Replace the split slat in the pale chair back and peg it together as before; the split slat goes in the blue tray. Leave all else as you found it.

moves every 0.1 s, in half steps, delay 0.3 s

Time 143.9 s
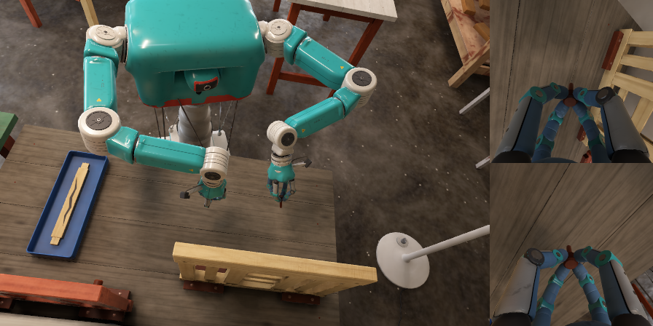C560 R505728343500600500524500597013t500485622i513500623m500511622r488500623e435671360 L560725343513583445582460459012t500512623i514500622m500487623r489500623e612669414

Ri483497490r514497492 Lt501485491i478501486m503522486r520501487
Ri483497490r514497492 Lt501485491i478501486m503522486r520501487
Ri483497490r514497492 Lt501485491i478501486m503522486r520501487
Ri483497491m499489494r514497492 Lt501485491i478501486m503522486r520501487
Ri483497491m499489494r514497492 L500496500t501485491i478501486m503522486r520501487 B500500500
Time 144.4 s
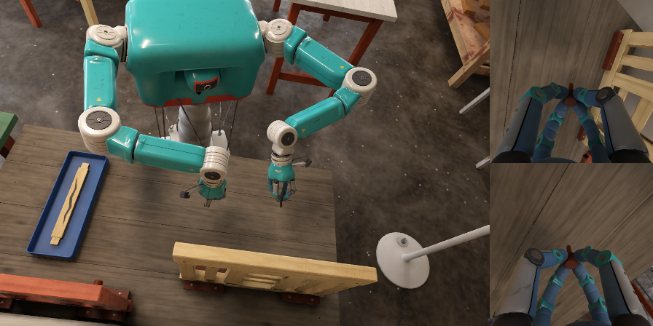C560 R505728343500600500524500597013t500485622i513500623m500511622r488500622e435671359 L560725344513583445582460459012t500512623i514500622m500487623r489500623e612669414

R499496497495502497500i483497491m499489494r514497492 L507492490494500501500t501485491i478501486m503522486r520501487
R501494498488504492500i483497490m499489494r514497492 L519484479486502503500t501485491i478501486m503522486r520501487
R495498482482510488500t500512494i483497490r514497492 L523482455478506504500t501485491i478501486m503522486r520501487
R491502477477512484500i483497490r514497492 L530480441471508504500t501485491i478501486m503522486r520501488
R492496483472510481500i483497491m499489495r514497492 L540468445466508504500t501485491i478501486m503522486r520501488
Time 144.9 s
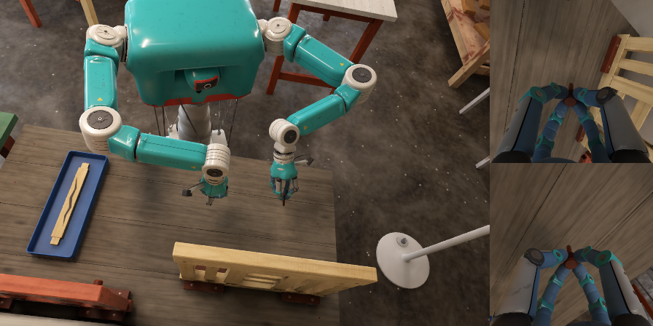C560 R507727344502600496524503597013t500485622i513500623m500511622r488500622e435670359 L563723343513580441583459462012t500512623i514500622m500487623r489500623e613669417

R496494485470508480500i483497491m499490495r514497492 L547462447464508500500t501485491i478501486m503522486r520501488
R496494481471506483500i483497491m499489495r514497492 L550460447465508498500t501485491i478501486m503522486r520501488
R496492478470506484500i483497490m499489494r514497492 L549460449465508498500t501485491i478501486m503522486r520501488
R493486478467508488500i483497490m499489494r514496492 L548454453465510495500t501485491i478501486m503522486r520501488
R488482475466508489500i483497490m499489494r514496492 L543448454466510494500t501485491i478501486m503522486r520501488
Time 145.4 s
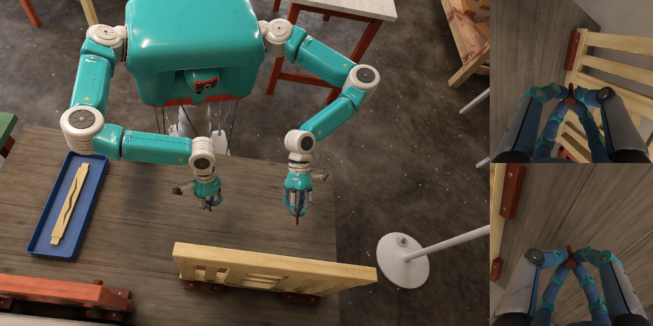C560 R504728336516594470536522591013t500485622i513500623m500511622r488500622e424670358 L573716325506559420580450469012t500512623i514500622m500487623r489500623e618672421

R488476471467508492500i483497491m499490495r514496492e487484501 L540444455466510494500t501485491i478501486m503522486r520501488
R487472465466510494500i483497491m499490495r514496492 L538442454466512494500t501485491i477501486m503522486r520501488
R490466464466510497500i483497491m499490495r514496492 L537440455467512492500t501485491i477501486m503522486r520501488
R489464466466512497500i483496491m499490495r514496492 L533434455465512491500t501485491i477501485m503522486r520501487
R490458464466512497500i483496490m499490495r514496492 L527432453467514492500t501485491i477501485m503522486r520501487
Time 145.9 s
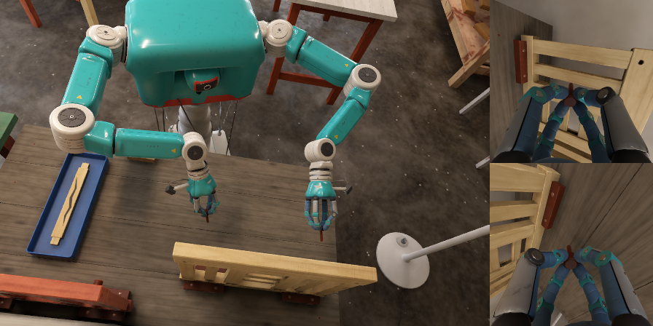C560 R502723327520579442546545577013t500485622i513500623m500511622r488500622e420667358 L585702312500531405575437480012t500512623i514500622m500487623r489500623e621675425

R491456467466512497500i483496490m499490495r514496492 L524432453469512496500t501485491i477501485m503522486r520501487
R491454470466514497500i483496490m499490495r514496492 L516442462477510499500t501485491i478501486m503522486r519501488
R493452471466514497500i483496491m499490495r514496492 L509460472483508501500t501485491i478501486m504522486r519501488
R493448474467516495500i483496491m499490495r514496492 L504476486t501485491i477501486m504522486r519501488
R491448477467516495500i483496491m499490495r514496492 Lt501485491i477501485m504522486r519501488
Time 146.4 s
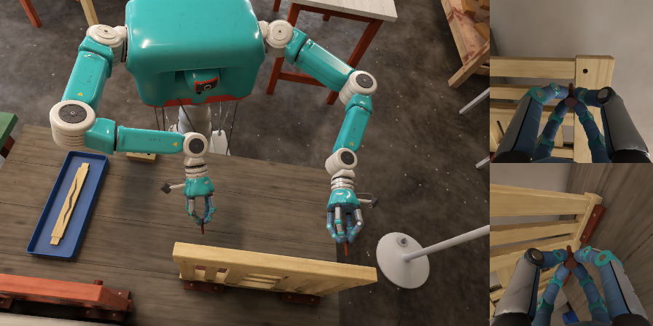C560 R499712317514556419555564554013t500485622i513500623m500511622r488500622e421665358 L592685299490504401570429490012t500512623i514500622m500487623r489500623e618681422

R489446481467516495500i483496491m499490495r514496492 Lt501485491i477501485m504522486r519501488
R490444483468516493500i483496490m499490495r514496492 Lt501485491i477501486m504522486r519501488
R492444487468516493500i483496490m499490495r514496492 Lt501485491i477501486m504522486r519501488
R492444490468516493500i483496490m499490495r514496492e519488503 L499496502t501485491i477501485m504522486r519501488
R492446494470514492500i483496490m499490495r514496492e521484504 Lt501485491i477501485m504522486r519501488
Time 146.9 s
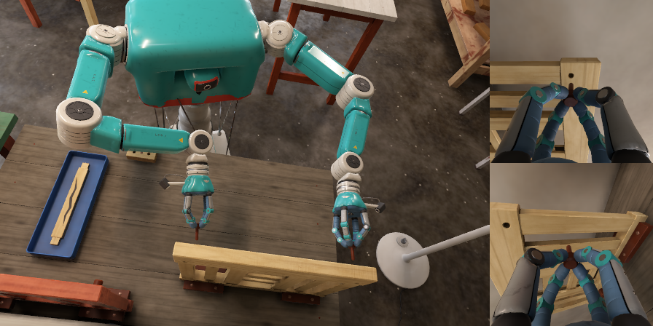C560 R496698310503529404564573524013t500485622i513500623m500511622r488500622e425663359 L593683297489500401570429492012t500512623i514500622m500487623r489500623e617683420

R491450499472514491500i483496490m499490495r514496492 Lt501485491i477501485m504522486r519501488
R492460502478512493500i483496490m499491495r514496492 Lt501485491i477501485m504522486r519501488
R494472501483508496500i483496490m499491495r514496492 Lt501485491i477501485m504522486r519501488
R498484503491504499500i483496490m499491495r514496492 Lt501485491i477501485m504522486r519501488
R498492503i483496490m499491495r514496492 Lt501485491i477501485m504522486r519501488
